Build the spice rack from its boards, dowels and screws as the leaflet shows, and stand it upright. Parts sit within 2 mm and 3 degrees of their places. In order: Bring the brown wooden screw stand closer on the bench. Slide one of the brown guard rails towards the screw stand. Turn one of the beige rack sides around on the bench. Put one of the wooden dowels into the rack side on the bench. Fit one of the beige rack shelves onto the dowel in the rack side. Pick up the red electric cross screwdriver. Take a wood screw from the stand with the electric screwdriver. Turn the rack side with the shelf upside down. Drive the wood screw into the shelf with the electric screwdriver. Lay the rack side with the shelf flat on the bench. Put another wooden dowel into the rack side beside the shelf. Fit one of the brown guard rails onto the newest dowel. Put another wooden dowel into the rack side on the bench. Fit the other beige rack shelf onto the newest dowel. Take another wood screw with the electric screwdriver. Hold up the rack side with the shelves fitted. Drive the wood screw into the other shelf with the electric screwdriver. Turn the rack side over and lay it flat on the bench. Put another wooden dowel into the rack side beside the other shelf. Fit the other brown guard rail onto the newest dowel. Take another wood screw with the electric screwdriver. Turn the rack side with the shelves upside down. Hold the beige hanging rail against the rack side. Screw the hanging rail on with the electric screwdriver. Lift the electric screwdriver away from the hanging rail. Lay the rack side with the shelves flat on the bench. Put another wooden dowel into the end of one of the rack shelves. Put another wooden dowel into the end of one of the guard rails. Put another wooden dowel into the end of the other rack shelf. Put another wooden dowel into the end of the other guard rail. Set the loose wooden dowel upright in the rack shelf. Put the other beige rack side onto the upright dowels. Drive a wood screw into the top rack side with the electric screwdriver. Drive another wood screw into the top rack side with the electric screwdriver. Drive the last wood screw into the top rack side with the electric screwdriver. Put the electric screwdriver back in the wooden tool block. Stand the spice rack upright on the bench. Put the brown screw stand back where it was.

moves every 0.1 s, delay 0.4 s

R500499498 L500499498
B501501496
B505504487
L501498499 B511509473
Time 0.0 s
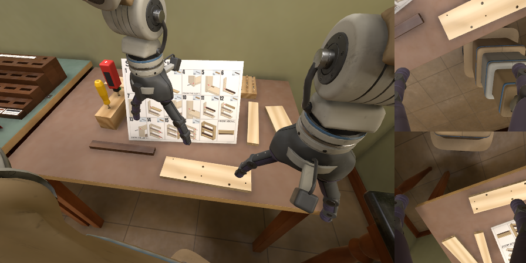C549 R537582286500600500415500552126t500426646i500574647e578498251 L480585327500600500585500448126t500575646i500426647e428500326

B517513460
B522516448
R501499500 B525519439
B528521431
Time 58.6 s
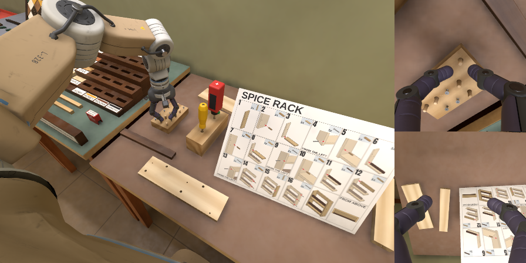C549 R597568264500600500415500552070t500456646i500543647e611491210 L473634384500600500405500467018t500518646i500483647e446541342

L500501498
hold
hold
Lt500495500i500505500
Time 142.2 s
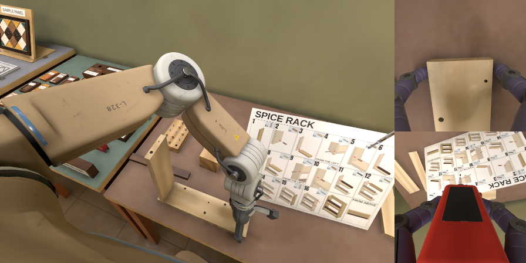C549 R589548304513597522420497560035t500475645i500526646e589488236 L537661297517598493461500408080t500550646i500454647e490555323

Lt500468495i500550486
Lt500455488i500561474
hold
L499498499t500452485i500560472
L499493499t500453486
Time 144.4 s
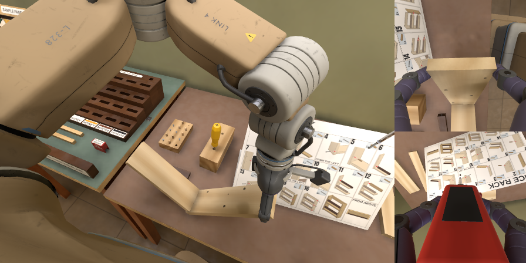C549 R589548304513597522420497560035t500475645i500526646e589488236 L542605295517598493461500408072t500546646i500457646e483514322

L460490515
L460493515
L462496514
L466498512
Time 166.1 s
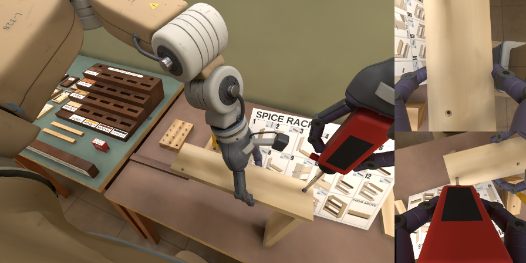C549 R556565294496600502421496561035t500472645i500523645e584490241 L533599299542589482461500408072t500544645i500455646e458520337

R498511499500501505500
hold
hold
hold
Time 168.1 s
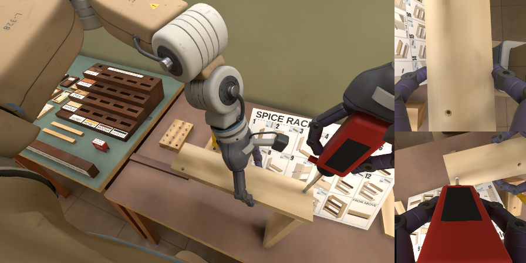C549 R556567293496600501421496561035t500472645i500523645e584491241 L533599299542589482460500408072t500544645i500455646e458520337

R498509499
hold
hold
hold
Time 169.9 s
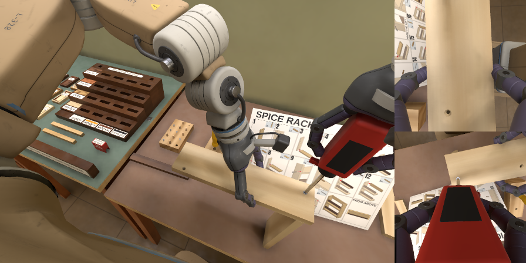C549 R557567293498600500420498560035t500473644i500524645e583490242 L533599299542589481460500408072t500544645i500455646e458520337

R500479498 L500499498500500500500
R500486498
hold
hold
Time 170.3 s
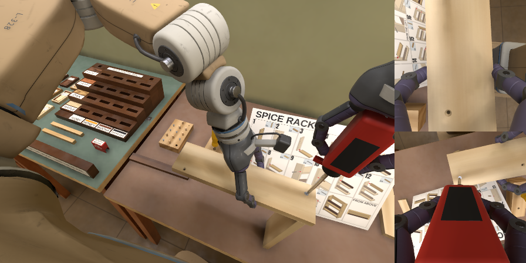C549 R558563292498600500421499561035t500474645i500525646e581488240 L533599298542589481460500409072t500545645i500456646e458520336

hold
R510495502502500499500e499497496 L494500501501500501500
R523490506505500497500e501495493 L485500505502500503500
R536485510508500495500e505495490 L476499509502500506500
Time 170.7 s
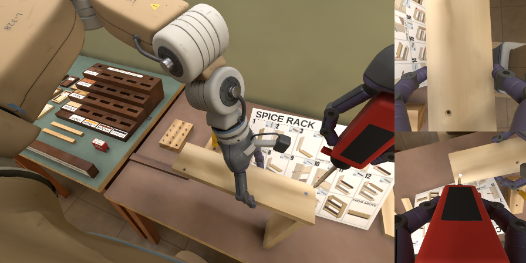C549 R558559292498600499421499562035t500474645i500525646e579487239 L533599299543589481460500408072t500545645i500456646e458520336

R545483513510500494500e507496490 L469497512503500508500
R549482515510500493500e508497491 L460497515504501510500
R546483514510499493500e507498493 L455497518505500512500
R536486511508499494500e506499495 L453497519506500512500
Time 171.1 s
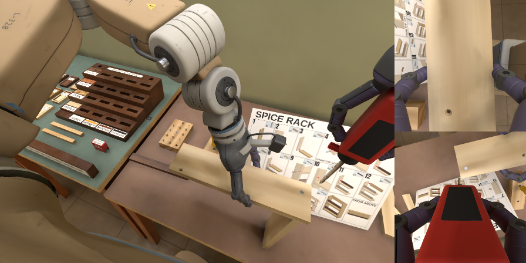C549 R565557295501600504421498562035t500474645i500525646e580485236 L529599300540590483460500408072t500545645i500456646e454519337

R524490507506500496500e504500498 L455497518505500512500
R512493503 L460497516504500511500
L467497513504500509500
R500498498 L476497509503500507500
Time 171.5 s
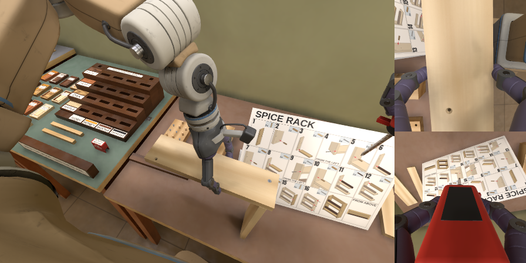C549 R585550302510598518420497560035t500474645i500525646e584483232 L511599308526596488460500409072t500545645i500456646e444514336

L484497505502500505500
L498496499502500503500
L511494494e518492497
L523492489e528490496
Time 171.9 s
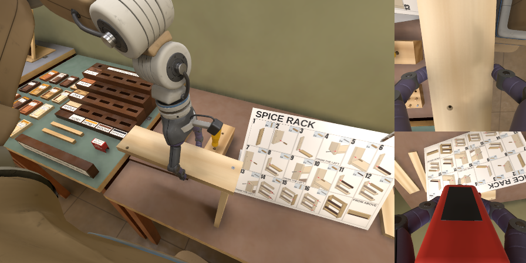C549 R589548304512597522420497560035t500474645i500525646e584483231 L495599315513599494459500409072t500545645i500456646e437512334

L530492486e534492495
L535494483e538494494
L537496482e541497493
R500498498 L538499481e542499491
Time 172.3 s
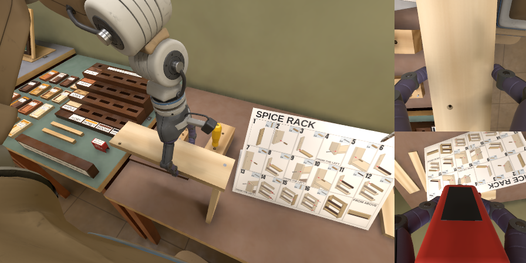C549 R590548303513597522420497561035t500474645i500525646e585483231 L496597315510599496459500409072t500545645i500456646e443509333

L538502481e541502490
L538505481e540505489
L538508482e541508487
L537511482e540511486
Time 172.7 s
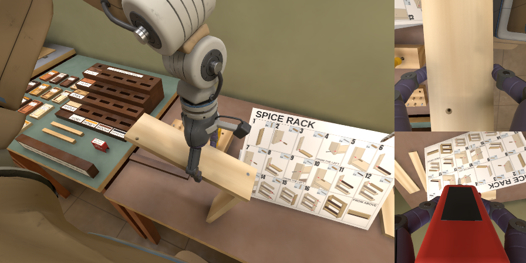C549 R589548304513597522420497561035t500474645i500525646e584483231 L511595309509599496459500409072t500544645i500456646e459506330

L537514482e540513484
L537518482e539516482
L536521483e537518480
L530521485
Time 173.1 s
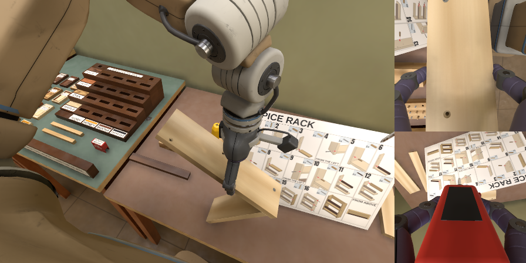C549 R589548304512597522420497561035t500474645i500525646e584483231 L527596302509600496459500409072t500544645i500456646e476508323

L524518488
L517513491
L510510495
L499508500501500501500
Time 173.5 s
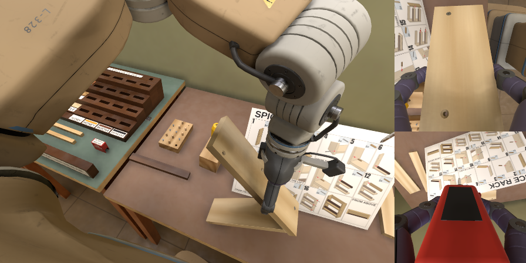C549 R589548303512597522420497560035t500474645i500525646e584483231 L543603294509600496459500409072t500545645i500456646e491514315

L489506505502500503500
L478508508502500505500
L471512511503500507500
L465517514504500509500
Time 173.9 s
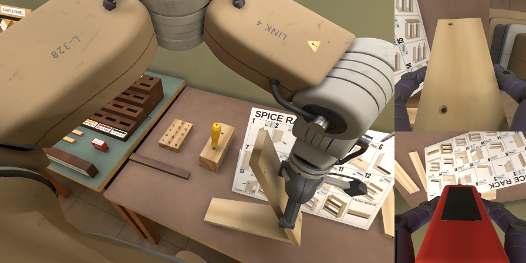C549 R589548303512597522420497560035t500474645i500525646e584483231 L550609291509600496459500409072t500545645i500456646e496518311

L460520516505500511500
L457523518506500513500
L457523518506500513500
L458523516505500512500
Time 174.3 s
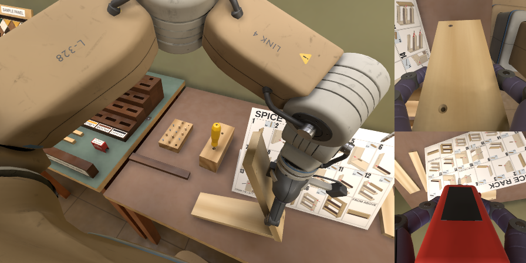C549 R589548303512597522420497560035t500474645i500525646e584483231 L541614295500600500459500409072t500545645i500456646e495519313

L461522515505500511500
L467520513504500509500
L474516510503500507500
L480511508503500506500
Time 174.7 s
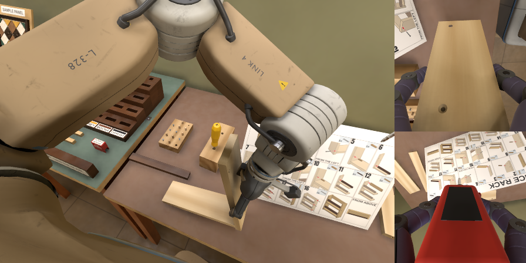C549 R589548303512597522420497560035t500474645i500525646e584483231 L523624303481598508459500409072t500545645i500456646e496524315

L485507505502500504500
L492503502
hold
hold
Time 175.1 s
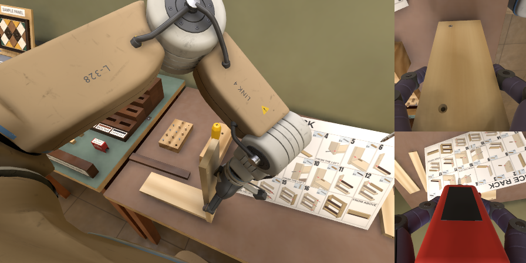C549 R589548303512597522420497560035t500474645i500525646e584483231 L510633309469594513459500409072t500545645i500456646e497530315

hold
hold
hold
R497498500
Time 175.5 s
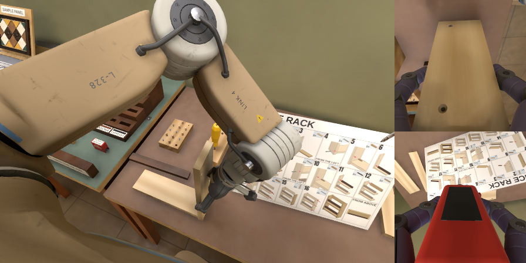C549 R589548303512597522420497560035t500474645i500525646e584483231 L507635310466593515459500409072t500545645i500456646e497531316

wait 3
L499499499500500500500t500466492i500551483
Lt500488499i500519498
Lt500501500i500499500
Lt500503500i500497500
Lt500504500i500495500
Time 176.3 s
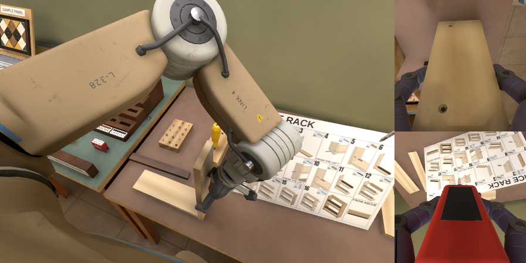C549 R589548304512597522420497560035t500474645i500525646e584483231 L507635310466593515459500409072t500545645i500456646e497531316

Lt500507500i500492500
Li500494500
Lt500503500i500497500
hold
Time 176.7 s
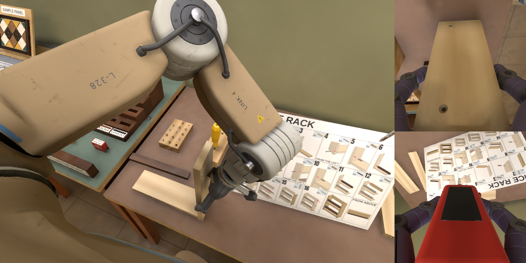C549 R589548304512597522420497560035t500474645i500525646e584483231 L507635310466593515459500409078t500548645i500453646e497531316

Lt500499501
hold
hold
hold
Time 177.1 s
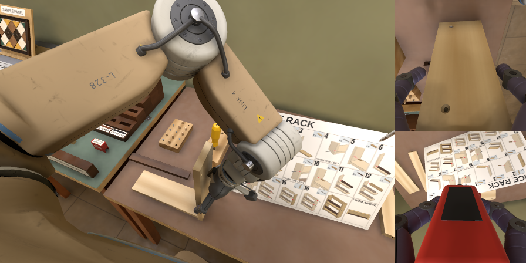C549 R589548304512597522420497560035t500474645i500525646e584483231 L507635310466593515459500409089t500553646i500447647e497531316

hold
L498486500
L498472500500500499500
L498460499499500498500
L497452499499500498500
L497449500499500498500
L497448500498501498500e479456493
L496456500497501496500e474460495
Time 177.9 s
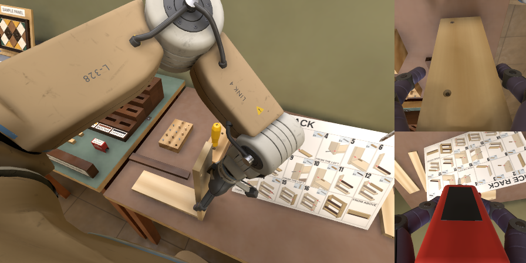C549 R589548304512597522420497560035t500474645i500525646e584483231 L507627310467593515459500409089t500553646i500447647e493523317

L496466500496500493500
L497478500496499491500
L497487500496500491500
L497492500496500491500
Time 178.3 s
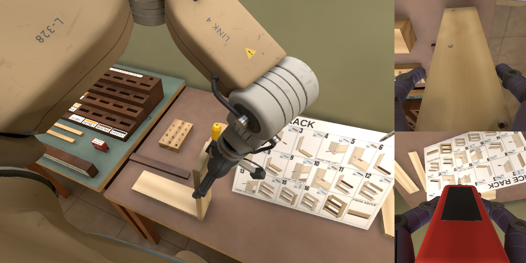C549 R589548304512597522420497560035t500474645i500525646e584483231 L507606310472595513458500409089t500553646i500447647e483505316

L497493500496500491500
L498493500496500491500
L497493500496500491500
L497493499496500491500
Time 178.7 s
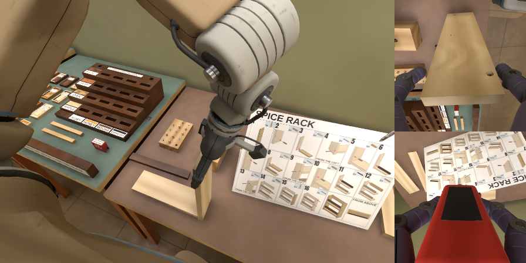C549 R589548304512597522420497560035t500474645i500525646e584483231 L506598310484599507458500409089t500553646i500447647e470500321

L497493499496499491500
L498493500496499491500
L498493500496500492500
L498493500496500492500
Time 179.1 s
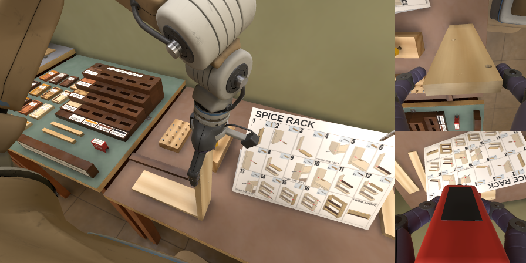C549 R589548304512597522420497560035t500474645i500525646e584483231 L506595311498600501458500409089t500553646i500447647e459501326

L498494499497500493500
L499496499498500496500
hold
hold
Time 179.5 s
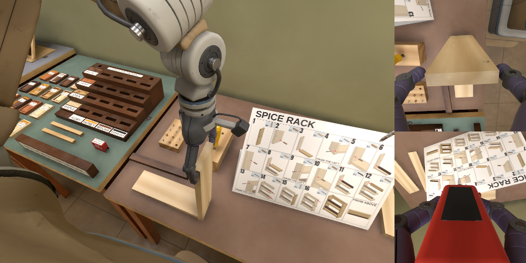C549 R589548304512597522420497560035t500474645i500525646e584483231 L505593311511599495459500409089t500553646i500447647e447503329

L500499498
Lt500496500i500505500
L499499497
L498499497t500496500i500505500
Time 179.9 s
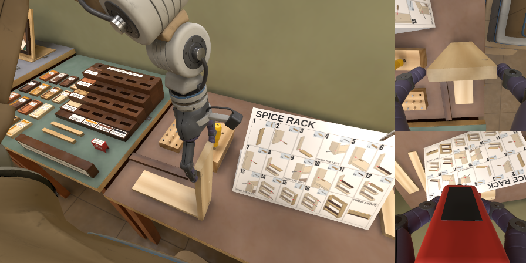C549 R589548304512597522420497560035t500474645i500525646e584483231 L505592311516598493459500409089t500553646i500447647e444504330

L499499497i500505500
Lt500498500i500505500
Li500501500
Lt500497500
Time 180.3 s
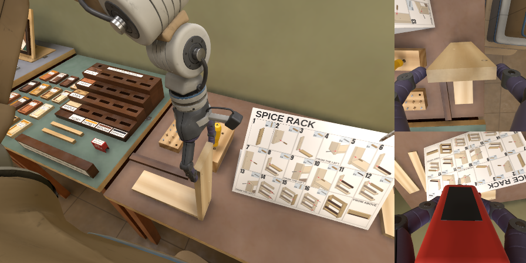C549 R589548304512597522420497560035t500474645i500525646e584483231 L505592311516598493459500409082t500550646i500451646e444504330

Lt500497500
Lt500497500
Lt500494500i500513500
Lt500476497i500538493
R500498498 Lt500460490i500557480
Lt500455486i500560474
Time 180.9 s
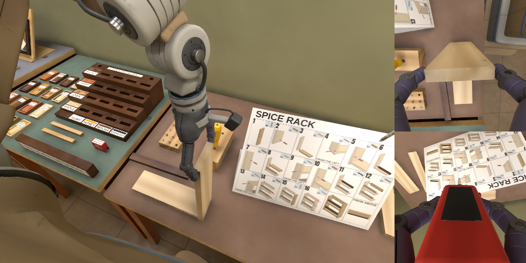C549 R589548304512597522420497560035t500474645i500525646e584483231 L505592310516598493459500409078t500547646i500452646e444504330

Lt500453485i500561473
hold
Li500561472
hold
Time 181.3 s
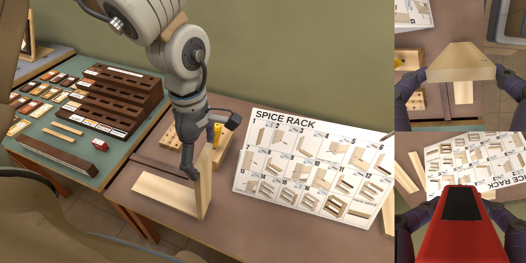C549 R589548304512597522420497560035t500474645i500525646e584483231 L505592310516598493459500409073t500546646i500456647e444504330

hold
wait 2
L501499498
hold
hold
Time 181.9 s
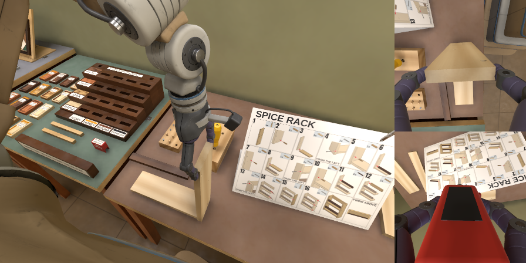C549 R589548304512597522420497560035t500474645i500525646e584483231 L505592310516598493459500409072t500545646i500456646e444504330

hold
hold
hold
hold
hold
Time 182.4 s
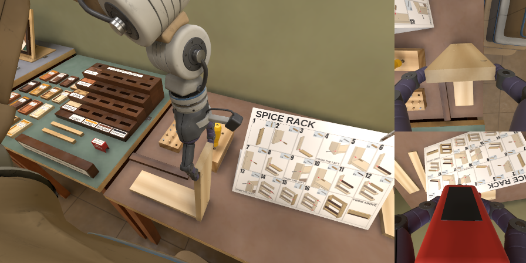C549 R589548304512597522420497560035t500474645i500525646e584483231 L505592310516598493459500409072t500545646i500456646e445504330

hold
hold
hold
hold
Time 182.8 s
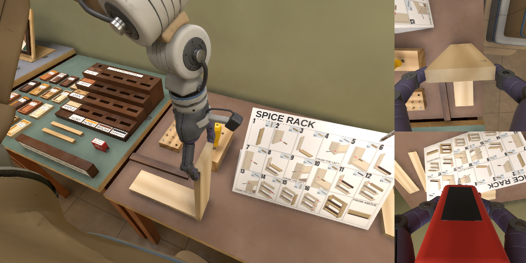C549 R589548304512597522420497560035t500474645i500525646e584483231 L505592310516598492459500409072t500545646i500456646e445504330

hold
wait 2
L507500496
L515502492
L525502488
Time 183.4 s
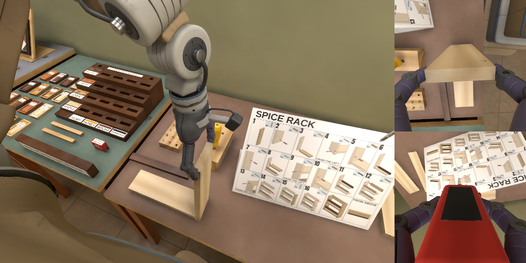C549 R589548304512597522420497560035t500474645i500525646e584483231 L505592310516598492459499409072t500545646i500456646e445504330

L531503486e534499495
L533505485500500499500e536500493
L531506485
L524505488
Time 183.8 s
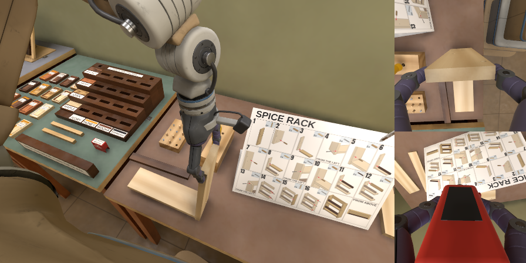C549 R589548304513597522420497561035t500474645i500525646e584483232 L511592308516598493459500409072t500545646i500456646e451503330

L516504491
L508502495
hold
hold
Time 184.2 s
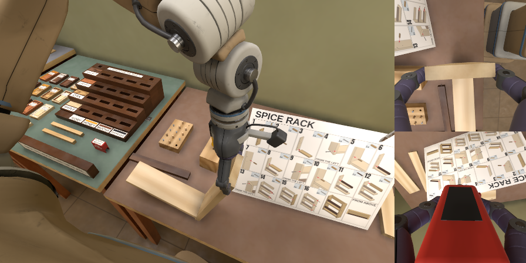C549 R589548304512597522420497561035t500474645i500525646e584484232 L523595302516598492460499409072t500545646i500456646e465504326

hold
L506502496
L514506493
L523510489
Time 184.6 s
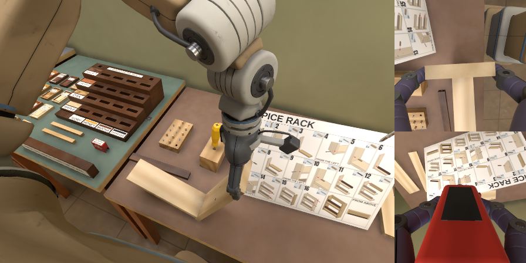C549 R589548304512597522420497560035t500474645i500525646e584483231 L525595301516598492460500409072t500545646i500456646e467504326

L530514486
L535519484
L537523483
L532523485
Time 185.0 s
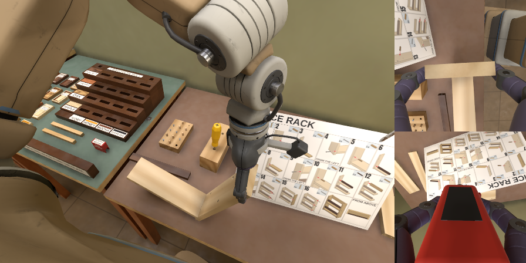C549 R589548304512597522420497560035t500474645i500525646e584483232 L531598299516598492459499409072t500545646i500456646e473506324

L526522487
L519517490
L512513494
L502512498
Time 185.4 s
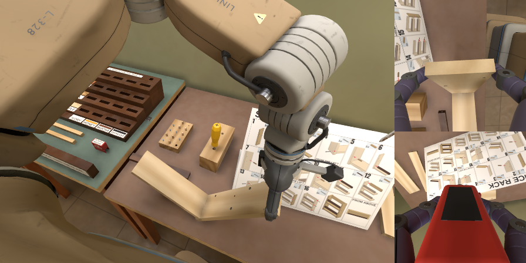C549 R589548304512597522420497561035t500474645i500525646e584483232 L546607292515598492460499409072t500545646i500456646e489514317

L494514502
L487522506
L483531509
L480539510
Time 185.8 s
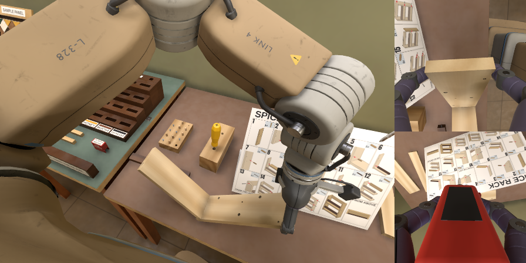C549 R589548304512597522420497560035t500474645i500525646e584483232 L552614290516598492459499409072t500545646i500456646e495519314

L478545510501499500500
L478547510
L478548509
L481543508
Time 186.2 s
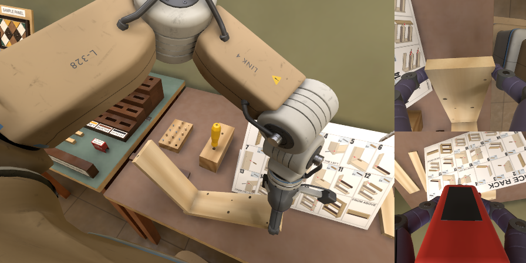C549 R589548304512597522420497560035t500474645i500525646e584483232 L547626293516598492459499409072t500545646i500456646e493527318

L483537507
L486528505
L489521504
L491516503
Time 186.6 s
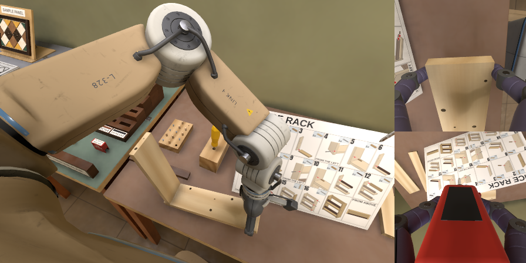C549 R589548304512597522420497560035t500474645i500525646e584483231 L539646297516598493460500408072t500545646i500456646e492540322

L493514502
L493512501
L494509501
L496504501
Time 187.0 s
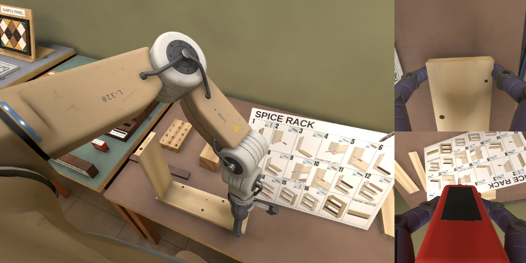C549 R589548304512597522420497560035t500474645i500525646e584483231 L535657298516598493460500408072t500545646i500456646e490548324

hold
hold
hold
hold
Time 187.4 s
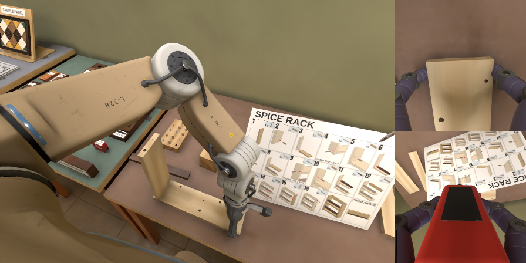C549 R589548304512597522420497560035t500474645i500525646e584483231 L533661299516598493460500408072t500545646i500456646e490552324

hold
L498498500
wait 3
Lt500476496i500535492
Lt500501500i500500501
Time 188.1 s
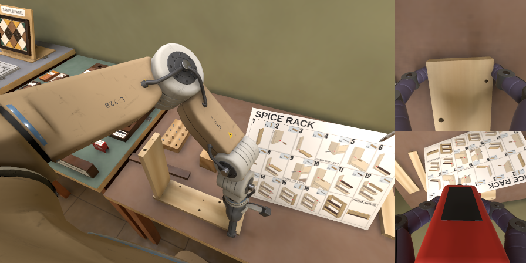C549 R589548304512597522420497560035t500474645i500525646e584483231 L533661299516598493460500408072t500545646i500456646e489551324

Lt500502500i500498500
Lt500504500i500497500
Lt500510500i500491500
Lt500517500i500483500
Lt500513500i500487500
Lt500506500i500493499
hold
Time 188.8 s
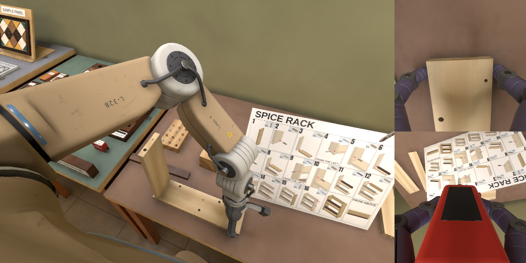C549 R589548304512597522420497560035t500474645i500525646e584483231 L533661299516598493460500408080t500548646i500452647e489551324

hold
hold
hold
hold
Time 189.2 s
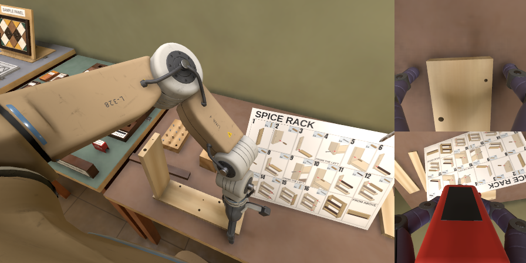C549 R589548304512597522420497560035t500474645i500525646e584483231 L533661299516598493460500408107t500562646i500439647e489551324

hold
L497487500t500488500i500513500
L494474502500499500500
L487462508500496501500t500489500i500513500
L479456515500493502500t500495500i500513500
L471459525500488504500t500497500i500513500
